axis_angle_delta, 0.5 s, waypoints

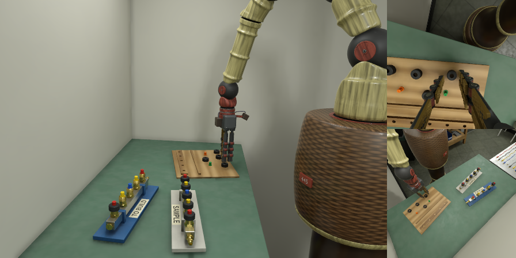R 279 -452 899, -1 1 -100, 2 100 1, 37. Base. Camera 771 769 1333, -27 -93 -24, -96 27 3

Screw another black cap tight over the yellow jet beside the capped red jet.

position: 0.0 0.0 -2.8; rotation: -0.45 -0.89 -0.06 0.3
base: 0.0 0.0 0.0
